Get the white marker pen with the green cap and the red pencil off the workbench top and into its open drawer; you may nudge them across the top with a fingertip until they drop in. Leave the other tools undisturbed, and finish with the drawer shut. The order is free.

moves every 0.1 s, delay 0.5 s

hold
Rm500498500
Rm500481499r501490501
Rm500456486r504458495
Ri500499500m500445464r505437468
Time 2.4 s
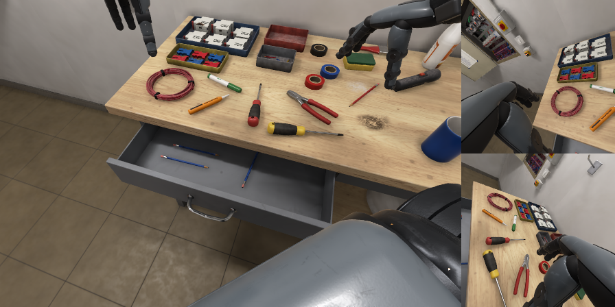C554 R572566356501600500456500590096t517487622i529606624m506607625r482607621e620575275 L461557366500600499546500411096t517513622i529394623m506393625r482393621e415512275

Rm500460458r503450449
Rm500483470r501478455
hold
Rm500498494r500500492
Ri500499501m500499495
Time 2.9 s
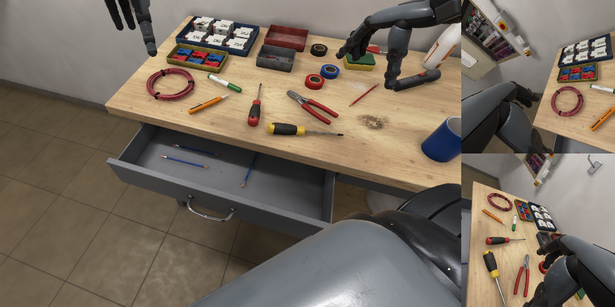C554 R572566356501600500456500590085t517487622i529606624m506572617r485576620e620575275 L461557366500600499546500411096t517513622i529394623m506393625r482393621e415512275

R503503503t500506502i499489502
R508507509t500511502i498484500
R516514517500500501500t500512501i499487498
R523519525499500502500t500511499i499490492
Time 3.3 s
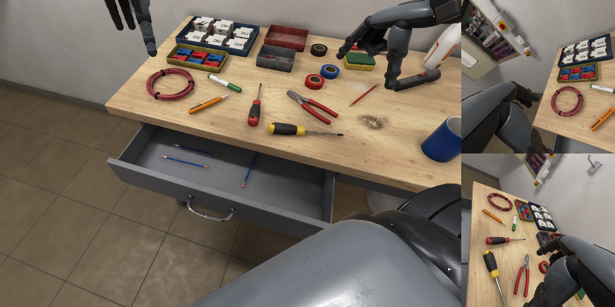C554 R572566356501600500456500590071t517487622i529605624m506544580r487540570e619575275 L461557366500600499546500411096t517513622i529394623m506393625r482393621e415512275

R527524530499500502500t500510494i499489486
R530526533500500502500t500512487i499489487
R531527533500500503500t500511485i499490492
R531527534499500503500t500510490i500495498
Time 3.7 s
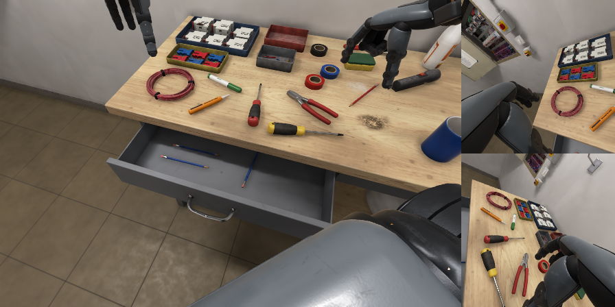C554 R574568359500600500455500589055t517495624i528591625m506543575r487540567e620575275 L461557366500600499546500411096t517513622i529394623m506393625r482393621e415512275

R531527534499500502500t500510496i500496500
R531527534500500502500t500501500i500497499e498494517
R530528533500500503500t501507498i499489496m500500498r500501498
R530530532500500503500t500503499i500499500m500501500r500501500
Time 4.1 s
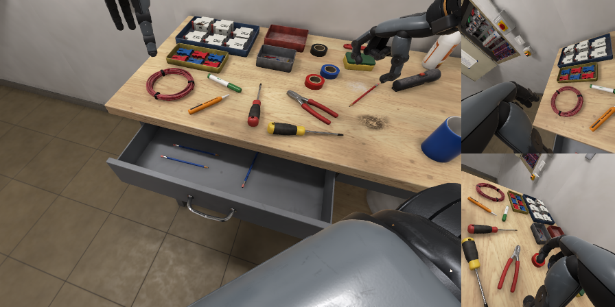C554 R586579372497600498455500589032t517511615i527576610m506543575r487540567e619576276 L461557366500600499546500411096t517513622i529394623m506393625r482393621e415512275

R527532530500500502500t501506498i500496499m500500499r500500499
R524534528500500502500t499500500i500504502m500500501r500500501
R519533522i500503501
R513531514500500501500r500500501
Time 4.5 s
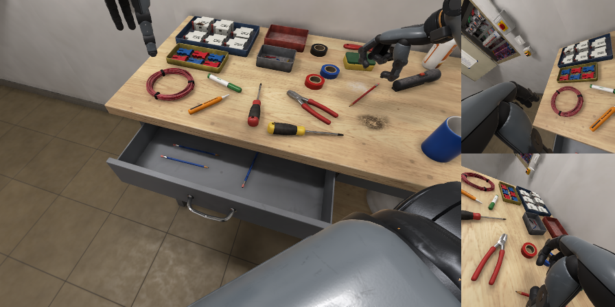C554 R600591386492600496455500589021t517519608i526570608m506543575r487540567e618575283 L461557366500600499546500411096t517513622i529394623m506393625r482393621e415512275

R506525507
R502518503
R500511500
hold
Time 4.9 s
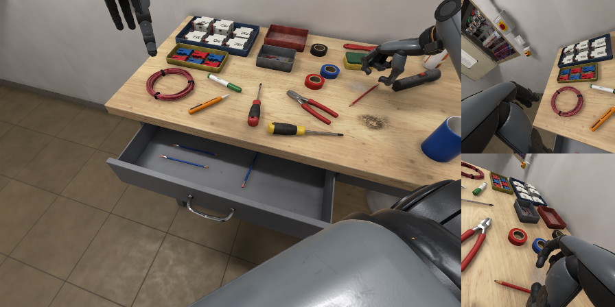C554 R611605399488599494454499589015t517524607i526568608m506544574r487541566e614574294 L461557366499600499546500411096t517513622i529394623m506393625r482393621e415512275

R500500500
hold
hold
R500501499
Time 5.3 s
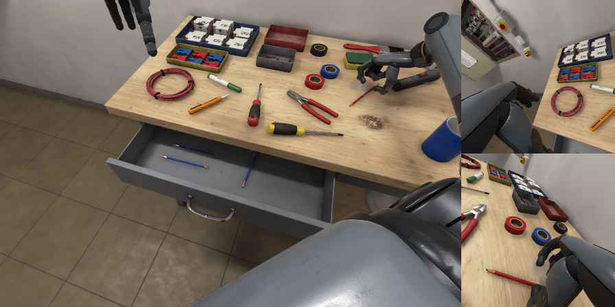C554 R613615402487599494454499589017t517523607i526570609m506544575r487541567e611576299 L461557366499600499546500411096t517513622i529394623m506393625r482393621e415512275

R500503498500499500500
R500505498
R500505498
R500505498
R500504498500499500500
R499504499
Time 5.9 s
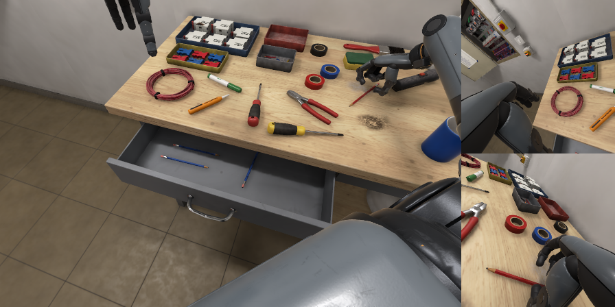C554 R613616401487599494454499589017t517523607i526570609m506544575r487541567e611577298 L461557366500600499546500411096t517513622i529394623m506393625r482393621e415512275

R499505500
R499505500
R499505501
R499505501
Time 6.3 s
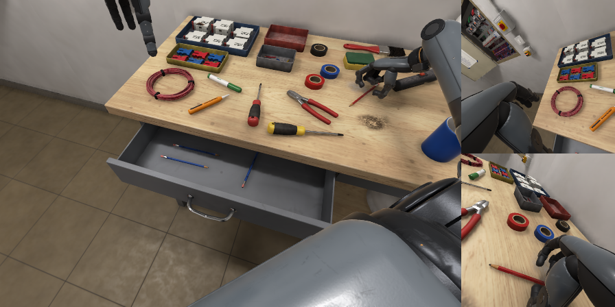C554 R613618401487599494453499588017t517523607i526570609m506544575r487541567e610577298 L461557366500600499546500411096t517513622i529394623m506393625r482393621e415512275

R499505501
R498504501
R498504501
R499505501
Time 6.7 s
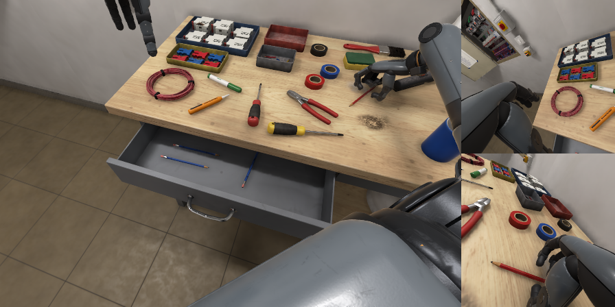C554 R613620401487599494453499588017t517523607i526570609m506544575r487541567e610578298 L461557366500600499546500411096t517513622i529394623m506393625r482393621e415512275

R499505502
R498505502
R500500499
Rt501500501
